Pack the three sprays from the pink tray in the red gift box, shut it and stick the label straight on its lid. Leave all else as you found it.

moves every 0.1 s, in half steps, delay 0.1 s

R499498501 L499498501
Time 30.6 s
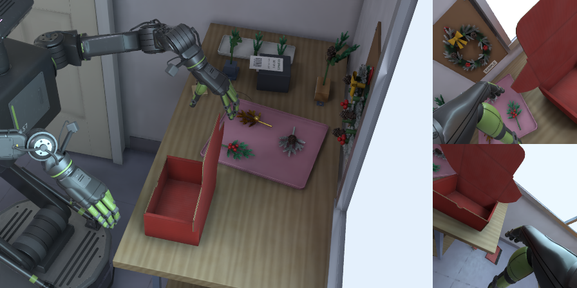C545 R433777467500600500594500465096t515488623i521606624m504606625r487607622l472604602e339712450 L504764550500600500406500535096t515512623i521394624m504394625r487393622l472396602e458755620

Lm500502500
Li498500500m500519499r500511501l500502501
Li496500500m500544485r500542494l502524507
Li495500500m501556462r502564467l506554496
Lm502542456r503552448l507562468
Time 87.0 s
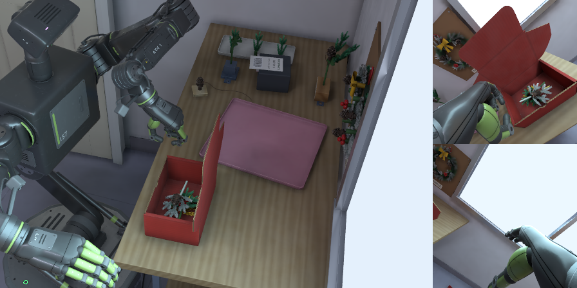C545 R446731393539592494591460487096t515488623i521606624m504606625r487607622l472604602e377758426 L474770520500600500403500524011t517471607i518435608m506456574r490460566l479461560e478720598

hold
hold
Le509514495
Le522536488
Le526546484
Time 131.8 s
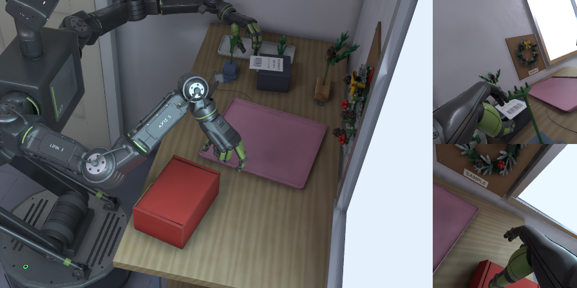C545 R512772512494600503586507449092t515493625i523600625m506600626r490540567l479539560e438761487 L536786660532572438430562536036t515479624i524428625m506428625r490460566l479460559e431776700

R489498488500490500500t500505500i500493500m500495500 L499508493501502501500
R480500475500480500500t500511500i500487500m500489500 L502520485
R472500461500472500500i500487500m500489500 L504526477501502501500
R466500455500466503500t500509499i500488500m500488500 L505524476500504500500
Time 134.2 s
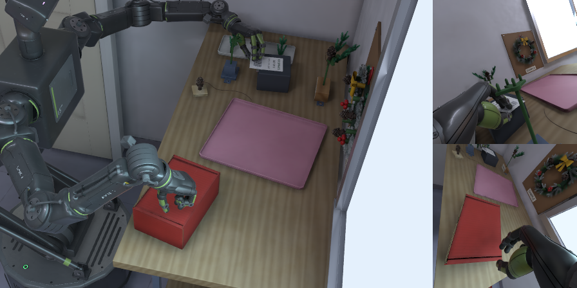C545 R481774471491599491581512557020t515529624i523565626m507564626r490540566l478539560e409769457 L540792653530572438430561538007t515462624i524446626m506434626r490460566l479460559e436780696

Lt502486495i498506497m500507497
L497500497t501489496i499505498m500505498r500500497
Lt502489496i499506497r500500497l501499498
L499502499i499507497l501499498
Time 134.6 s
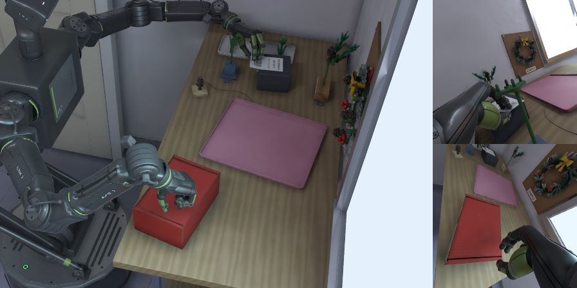C545 R481774471491599491581512557020t515529624i523565626m507564626r490540566l478539560e409769457 L540792653530572438431562537003t515459623i523446625m506437625r490460562l479460556e436780696

Lr500500497l501499498
Lr500500497l500500498
L500498500l500500498
L503494500r500499497l500500498
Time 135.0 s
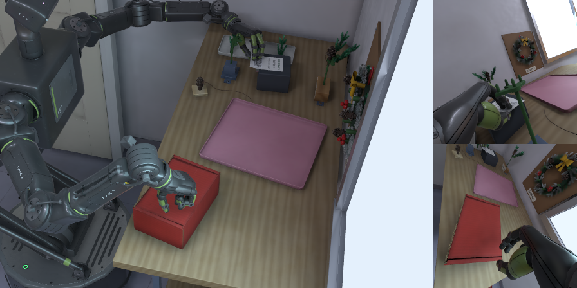C545 R481774471491599491581512557020t515529624i523565626m507564626r490540566l478539560e409769458 L540792653530572437431562538002t515459623i524446625m507437625r491460559l479459553e436780696

L506488503l500499498
L507480502
L510474502r499499499
L510470502m500502499
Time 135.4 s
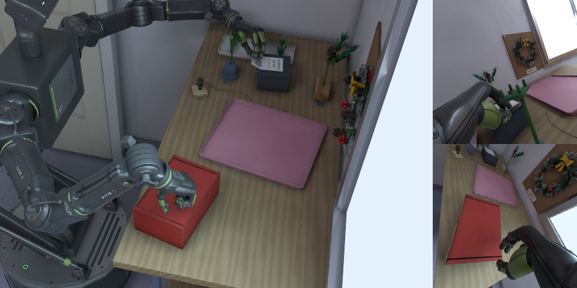C545 R481774471491599491581512557020t515529624i523565626m507564626r490540566l478539560e409769458 L542788653530572438430561538000t516458623i524446625m506440623r490459557l479458551e438779695

L510462502t500495499i499505499m500499500r499499499l500500499
L513454502t499497500i499504499r500499499
L513446502t499499500m500497501r500499500
L508438503m500499501l500500501
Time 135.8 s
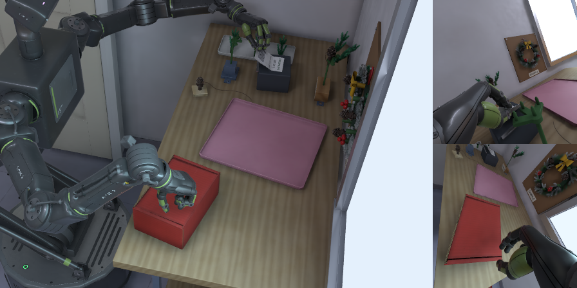C545 R481774471491599491581512557020t515529624i523565626m507564626r490540566l478539560e409769457 L545779654530572438430561538000t515457623i523448625m506439624r490458556l478458551e442776692

L503436497499500501500i499501499r500500501e514470492
L498442483497500503500r500500501e512472495
L491444467494500503500t501498499i500501500r500500501e507478499
L486440453493498504500i500502500l501501501
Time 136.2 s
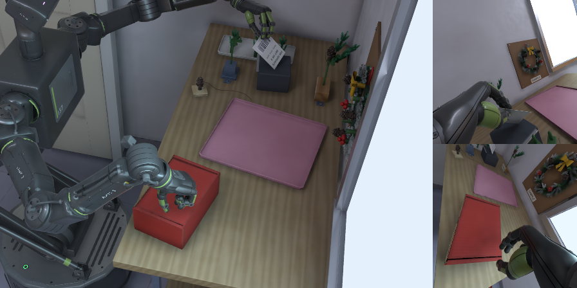C545 R481774471491599491581512557020t515529624i523565626m507564626r490540566l478539560e409769457 L545766650528571436429561536000t515458623i523448624m506438624r490458557l478458552e444770691

L481446438494498505500
L476458427493498507500t500498500
L469476417491498505500
L464490408491498505500
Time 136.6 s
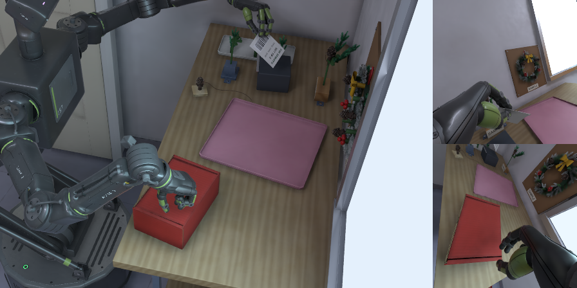C545 R481774471491599491581512557020t515529624i523565626m507564626r490540566l478539560e409769457 L539757632526569432426559531000t515458624i523448625m506438624r490458558l479459553e443768693

L461498402490498507500m500501500
L461500402490498507500i500503499e496490504
L461500402491498505500t501497499e504482499
L460498401491498505500m500501500
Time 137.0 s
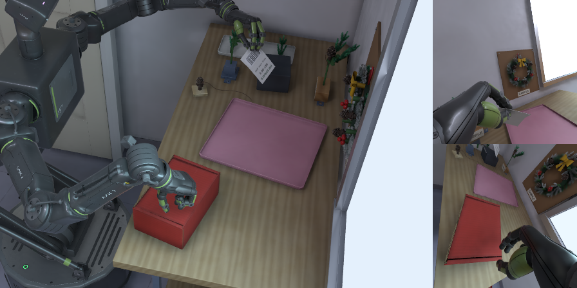C545 R481774471491599491581512557020t515529624i523565626m507564626r490540566l478539560e409769457 L531758610524565428422557526000t515458624i524449625m506439625r490458558l479459553e442766694

L460500401491500508500
L461500400491500508500
L461502400491498508500t501495499i499503499m500502499
L460500401490498507500t501494498i499504499m500503499r500500499l500499499
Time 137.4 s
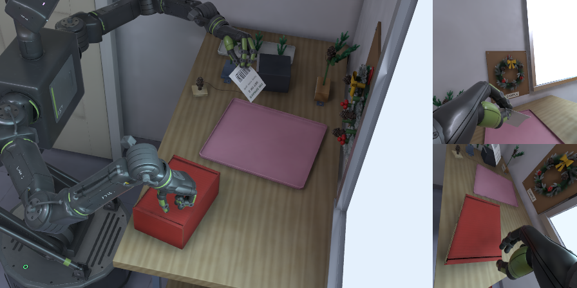C545 R481774471491599491581512557020t515529624i523565626m507564626r490540566l478539560e409769458 L523758590521562425419555523000t515458624i524448625m506439625r490458558l479459553e447763689

L461498402490498507500t501493498
L463500404490496507500i498506498r500499498
L463502404491496505500
L463500404491498505500m500502499l500500499e545522431
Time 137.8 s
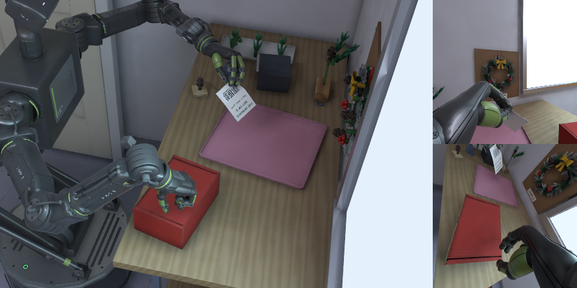C545 R481774471491599491581512557020t515529624i523565626m507564626r490540566l478539560e409769458 L515759568520558421417552518000t514456623i524449625m506440624r490457556l478458551e456767678

L463500401491498508500t502494498e544520424
L461500402491498508500e541522415
L461502402491498505500t503494498e536524412
L461500405491498505500e530522409
